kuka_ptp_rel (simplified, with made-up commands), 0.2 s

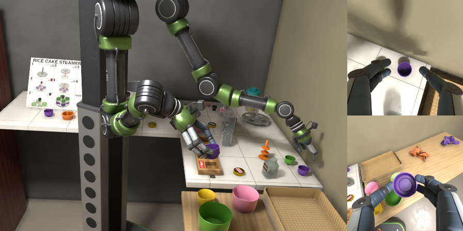R joints 39 -4 138 66 -109 69, 473 -325 1245, 76 2 -65, 2 -100 0, 41, tips 0 -30 145, 12 28 146, -12 28 146. L joints 1 28 61 16 -43 112, 770 266 1015, 38 39 -84, 68 -73 -3, 59, tips 0 39 145, 12 -38 147, -12 -37 146. Torso joints 817. Base. Camera 674 -1130 1708, -34 85 -41, 91 40 8

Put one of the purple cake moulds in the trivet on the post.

R: GRIP(26.3)
R: SET_index({index_x 0.0, index_y 1.1, index_z 0.8})
R: SET_middle({middle_x 0.0, middle_y 1.6, middle_z 0.7})
L: PTP_REL {A1 -0.13, A2 0.20, A3 -1.16, A4 0.32, A5 0.93, A6 -0.35}
L: GRIP(59.7)
